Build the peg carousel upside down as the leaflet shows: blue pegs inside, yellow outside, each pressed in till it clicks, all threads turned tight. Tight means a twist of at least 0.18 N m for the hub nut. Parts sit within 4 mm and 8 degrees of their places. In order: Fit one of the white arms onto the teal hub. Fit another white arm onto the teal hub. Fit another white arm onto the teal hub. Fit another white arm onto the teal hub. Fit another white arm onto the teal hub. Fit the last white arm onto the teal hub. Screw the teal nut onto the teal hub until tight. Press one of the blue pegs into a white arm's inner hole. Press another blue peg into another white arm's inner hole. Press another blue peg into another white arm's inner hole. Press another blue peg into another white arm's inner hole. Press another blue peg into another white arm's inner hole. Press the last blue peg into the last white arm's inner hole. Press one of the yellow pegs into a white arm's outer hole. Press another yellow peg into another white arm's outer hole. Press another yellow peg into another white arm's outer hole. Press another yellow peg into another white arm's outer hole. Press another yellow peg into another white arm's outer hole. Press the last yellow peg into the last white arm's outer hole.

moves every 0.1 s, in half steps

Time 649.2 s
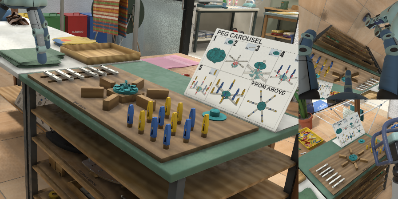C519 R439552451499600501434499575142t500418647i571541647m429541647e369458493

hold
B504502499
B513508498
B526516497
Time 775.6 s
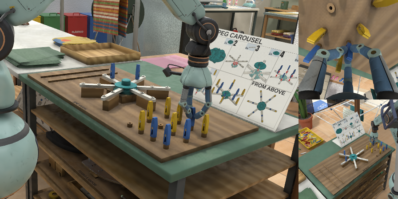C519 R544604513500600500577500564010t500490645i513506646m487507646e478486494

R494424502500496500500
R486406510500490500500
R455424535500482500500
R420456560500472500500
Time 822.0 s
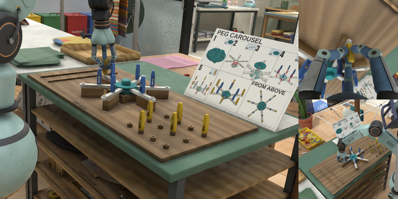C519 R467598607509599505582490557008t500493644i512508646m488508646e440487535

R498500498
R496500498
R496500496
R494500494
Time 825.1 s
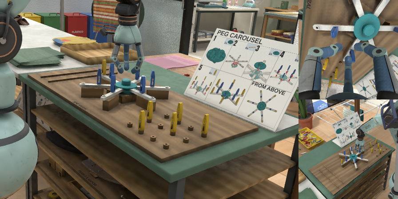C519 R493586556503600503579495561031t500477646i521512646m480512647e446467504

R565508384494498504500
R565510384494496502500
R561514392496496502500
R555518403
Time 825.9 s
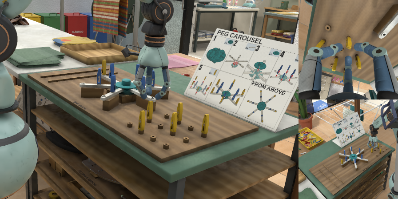C519 R512595522500600501578500563031t500477646i521512646m480512647e457469495

R500500500
hold
R500504502
R500522502
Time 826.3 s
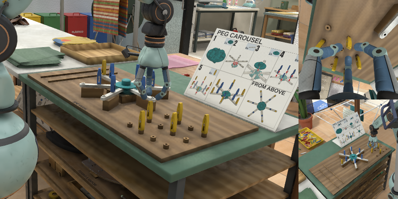C519 R512595522500600500578500563031t500477646i521512646m480512647e457469495

R500540500t500503500i497498500m503498499
R500548500t500503499i496498499m505497498
R500544500t500504500i497498500m504497500
R500526500t500504500i496498500m503498500
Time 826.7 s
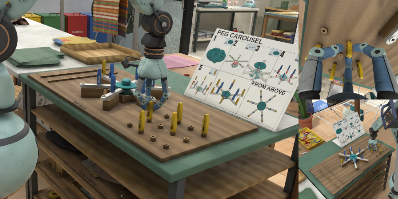C519 R512604522500600500578500563024t500480646i518510646m483509646e462474498

Rt500503501m503498501
R500500500t500504500i496498500m504498500
Rt500504500i496498500m504498500
Rt500505500i498499500m501500500
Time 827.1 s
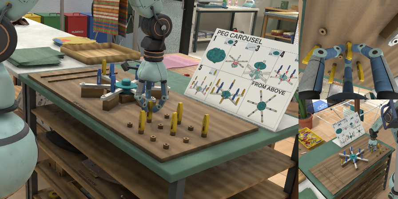C519 R512606522500600500578500563016t500485646i514508647m486508647e463474498

Rt500504500i501501500
Rt500505500
Rt500505500
Rt500501499i496498498m504498498
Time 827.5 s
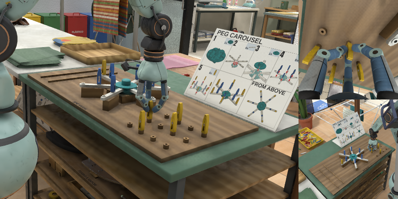C519 R512606522500600500578500563014t500490647i516509647m486508647e463474498

Rt500503497i492495496m509495495
Rt500505496i488493494m513493493
Rt500506497i489495495m512494494
Rm511495495
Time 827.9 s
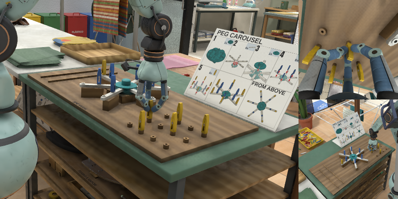C519 R512606522500600500578500563010t500491645i514507646m488506646e463474498

Rt500506497i489496495
hold
R500496500m512495494
R500478500i488495495
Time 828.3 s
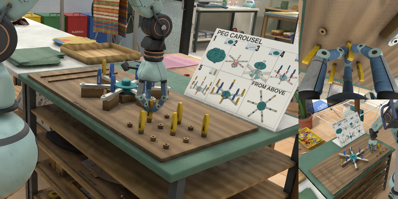C519 R512605522500600500578500563010t500491645i514507646m488506646e463474498

R500456500t500506497
R498428500500502500500i488495494
R498406502500508500500
R498392514500518500500
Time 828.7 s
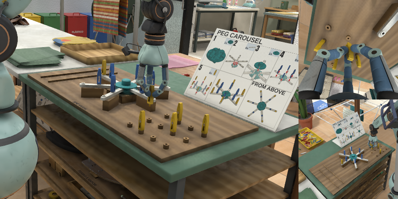C519 R511591522500600500579500561009t500491645i514507646m487506646e454468494

R497396534500526502500
R496432574500532502500
R493472608500536502500
R491496624500538500500
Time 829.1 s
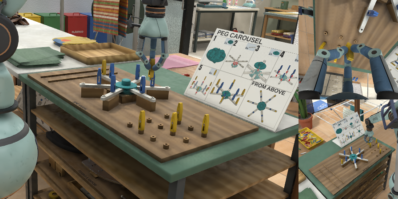C519 R510575537500600500591500541009t500491645i513507646m487506646e449466496

R491500628500540500500
R491500628502544500500
R491502624502544500500i487496494m513495493
R491502626502544500500
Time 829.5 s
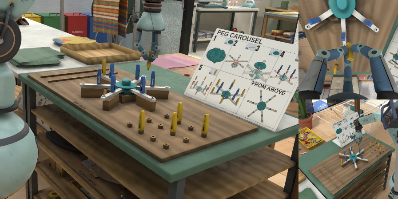C519 R509575564500600499599500511009t500491645i513507646m487506646e453473509

R491502626504542500500
R491502624504540500500
R491502624502538500500
R491504626502536500500
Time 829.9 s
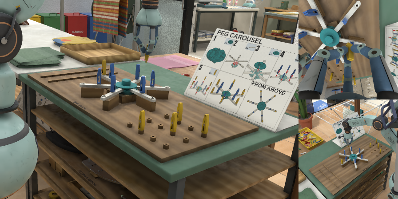C519 R507575591500600499598500480009t500491645i513507646m487506646e457486525

R491512622502532500500
R494540592502526500500
R496568560502518500500
R501568528502510500500
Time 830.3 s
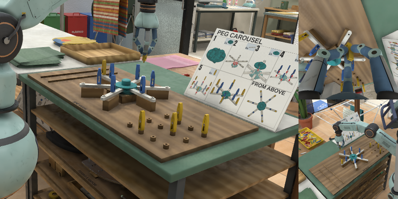C519 R505583611500600499592500461009t500491645i513508646m487506646e459506539

R502552508
R502528500
R500508498
hold
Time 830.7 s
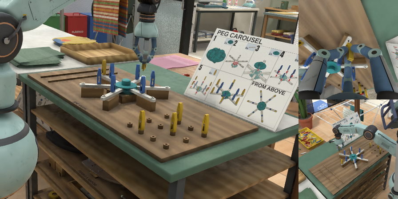C519 R505590612500600500592500460009t500491645i513508646m487506646e460509540

hold
R498512502500498492500
R494522504500496486500
R494520504500496488500
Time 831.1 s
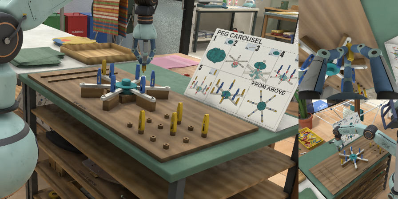C519 R505593612505600500592495461009t500491645i513508646m487506646e458507540

R498512500
R502508498
R502506498
R500506498
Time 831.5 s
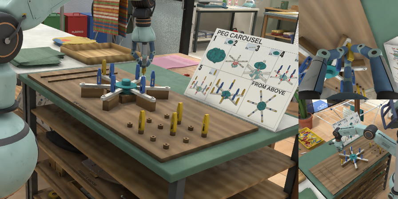C519 R505595612507600500592493462009t500491645i513508646m487506646e458507541

R498506498
R500506498
R500506500t499505498m514497494
Rt499505498
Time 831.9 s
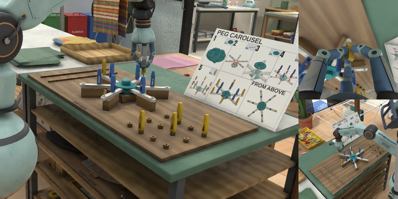C519 R505596612507600500592493462009t500491645i513508646m487505646e458507540

Rt499505498
Rt499505497i487495493
Rt499504497
Rt499506496i485493491m517495491
R500508502t499510494i480491488m521493488
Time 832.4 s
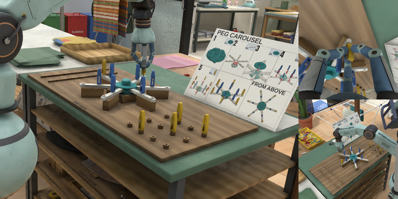C519 R505596612507600500592493462009t500492644i513508646m488506646e458507541

R498512502500500498500t499511495
R498514500t499510495i479491488m521492488
R500516500t499510495m521493488
R500518500t499509495
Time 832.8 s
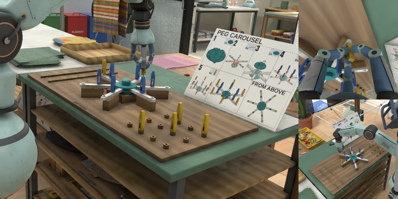C519 R505597612509600500592492462008t500493644i513508646m488506645e457507541

R500520500498500500500t499509495
Rt499509495
Rt499509495
Rt498509495
Rt498509495
Rt498509495i479490487
R500506500t498509495
R500500500t498509495
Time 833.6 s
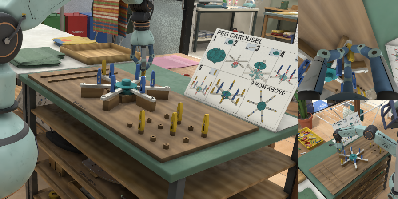C519 R505598612509600499592491462008t500493644i513508646m488506645e457507541

R498500502t498509495m521494488
R496500502t498509495
R496500502t498509495
R496500502t498509495i479491487
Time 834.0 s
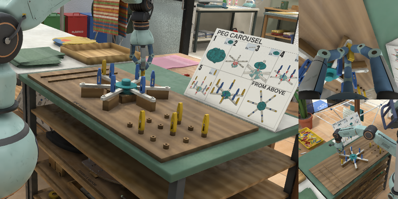C519 R504598612509600499592492462008t500493644i513508646m488506646e457507541

Rt498509495
R498500502t498509495
Rt498508495
Rt499506497i484493491m516494492
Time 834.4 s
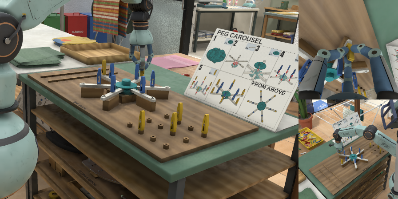C519 R503598613509600499592492462008t500492644i513507646m488506646e457507541

Rt500502499i494498498m506498498
Rt500499500i501501500m499501500
Rt500497500i502502500m498502500
Rt500495500i504502500m496502500
Rt500487501i508505500m492505500
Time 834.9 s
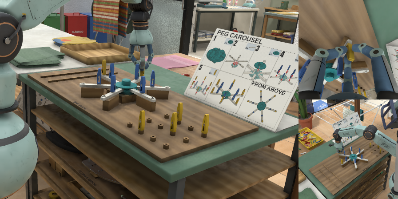C519 R503598613509600499592492462017t500488645i517509646m484508646e457507541

Rm493505500
Rt500492501i502502500m496503500
hold
hold
R500496500m501500500
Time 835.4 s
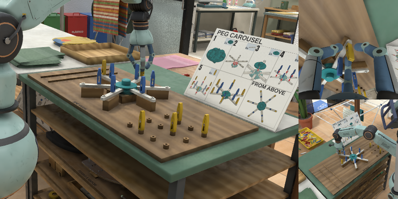C519 R503598613509600499592492462031t500477646i520512646m479512646e457507541

R500474500t500499500
R502450494
R511438468500494500500
R522438439500486502500
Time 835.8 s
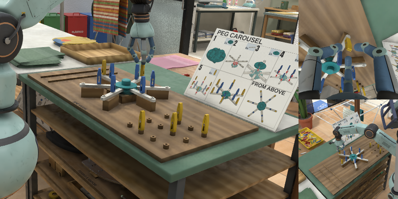C519 R504589610509600500593492464031t500476646i520512646m480512646e456501538

R533462407498474502500
R541492385496464504500
R543508377496458504500
R545508375496454504500
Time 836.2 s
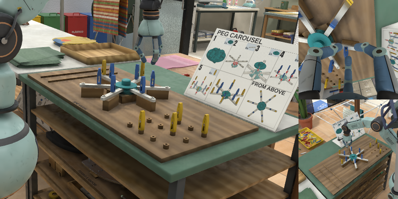C519 R513585587507600500599493488031t500476646i520512646m480512646e458487524

R545508375496452504500
R545508375496450504500
R545508377496450504500
R545508375496450504500
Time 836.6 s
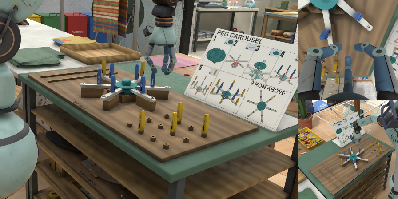C519 R522586560503600501597497524031t500476646i520512646m480512646e462480511

R545508375496452502500
R545510375496454502500
R543512383498462502500
R537518397498468502500
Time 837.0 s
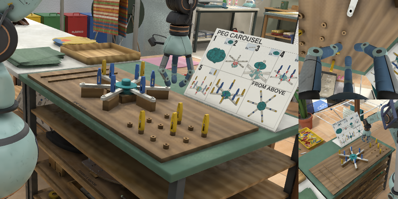C519 R531588533501600501584499555031t500476646i520512646m480512646e466477500

R524532431498478502500
R513542468498490502500
R504528492498496500500
R500510498
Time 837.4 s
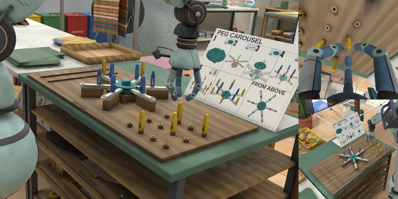C519 R535595523500600500577500563031t500476646i520512646m480512646e470479497

R498500500
hold
hold
hold
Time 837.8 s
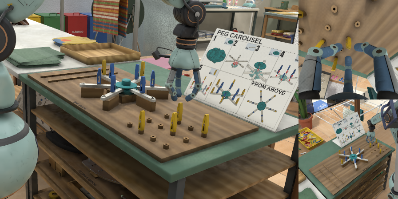C519 R535595523500600500577500563031t500476646i520512646m480512646e470479497

R502522500
R502544500t500504500i497498500m503498500
R502550500t500502499i497498499m503498499
R500544500t500503500i497498500m503498500
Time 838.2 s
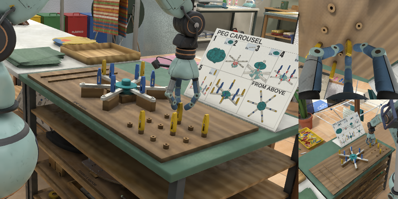C519 R535604523500600500577500563026t500479646i518511646m482510646e473483499

R500526500t500504501i497498501m503498501
Rt500503501
R500500500t500504500i497498500m504498500
Rt500505500i495497500m505497500
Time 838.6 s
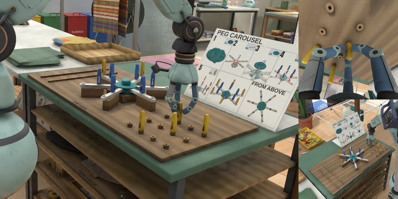C519 R535606523500600500577500563018t500483647i515509647m485508647e475484499

Rt500505500m505497500
Rt500505500i500500499m501500500
Rt500505500i500500499m500501499
Rt500502499i494497498m506497498
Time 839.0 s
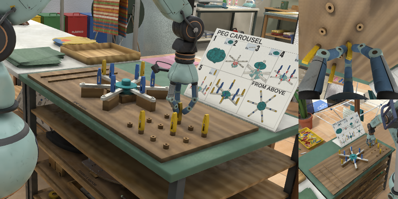C519 R535606523500600500577500563014t500489647i515509647m486508647e475484499

Rt500504497i489494495m511493495
Rt500507495i484491492m516491492
Rt500509495
Ri485494493m515494492
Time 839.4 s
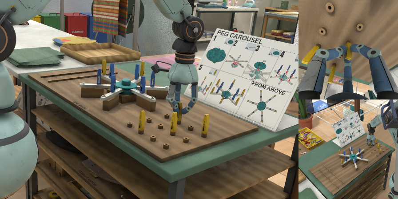C519 R535606523500600500577500563011t500488646i513506647m487506647e475484499

Rt500508496
hold
hold
R500496500
R500478500
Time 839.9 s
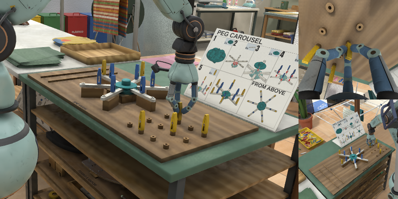C519 R535605523500600500577500563011t500488646i513507647m487506647e474484499

R500454500
R498422500500498500500
R496398500500492500500
R482388510500484500500
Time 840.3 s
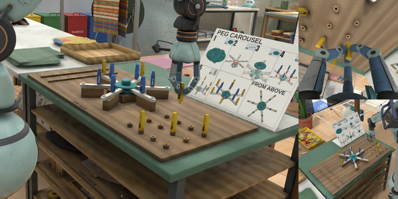C519 R534587524501600500575499567011t500489646i513507647m487506647e468477496

R461398521498476502500
R429436540498470502500
R400478557500468500500
R388496565500466500500
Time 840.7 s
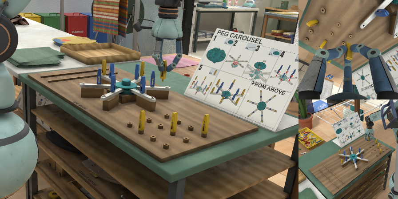C519 R517575533501600500558499581011t500489646i513507647m487506647e454468495

R386500565500464502500i485495492m516495492
R386502565500460502500
R388502565500460502500
R384500565500462502500
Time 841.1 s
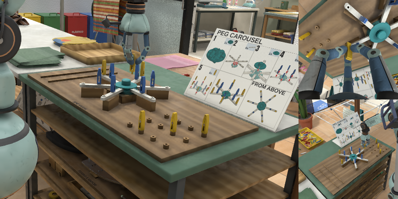C519 R493575547501600499532500595011t500489646i513507647m488506647e443463496

R386500565502462502500
R386502565502462502500
R386502567500464502500
R386502565500468502500
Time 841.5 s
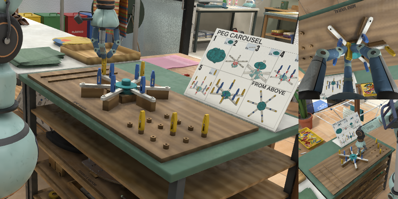C519 R468575562501600499505501600011t500489646i513507647m488506647e435462498

R390508563502470502500
R413536550502476502500
R441566534500484504500
R471568519500490504500t500507497i484496493
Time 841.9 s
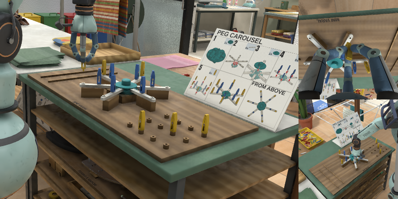C519 R452585571500600499489501599011t500489646i513507647m488506647e432464506

R492554508502496502500
R500530500
hold
hold
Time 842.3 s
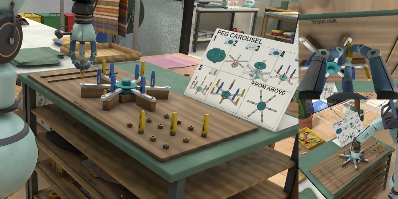C519 R451590571500600500488500599011t500489646i513508647m488506647e433466511

R500500500
R500502500
R504510502504502504500
R506520504506504506500
R506520502504504504500
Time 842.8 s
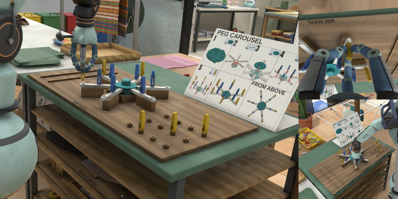C519 R452593572497600503490497599011t500489646i513508647m488506647e434467512

R502514500t500506497i484495492m516496492
R500508500
R500506502
R502504502
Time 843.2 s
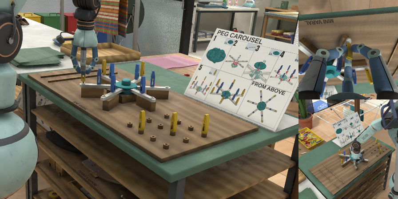C519 R452594572497600503491497600011t500489646i513508647m488507647e435468513

R502504502
R502506500
R500508500
hold
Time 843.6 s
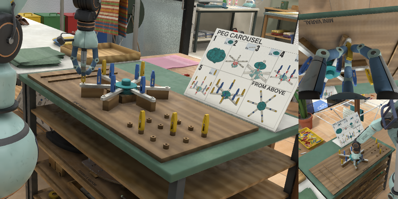C519 R453595572497600503491497600010t500489646i513508647m488507647e436469513

hold
hold
R500508498504500498500t500510495i477492487m522493487
R498512496506500498500t500511494i475491485m524492485
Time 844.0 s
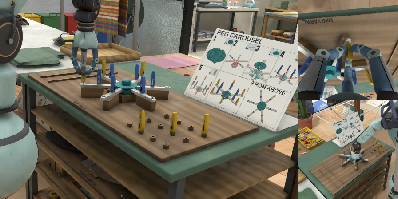C519 R453596572498600505491495599010t500490645i513508647m488507647e435468513

R498516496t500511494m525491485
R500518498i476491486m524492486
R500518500
R500518500
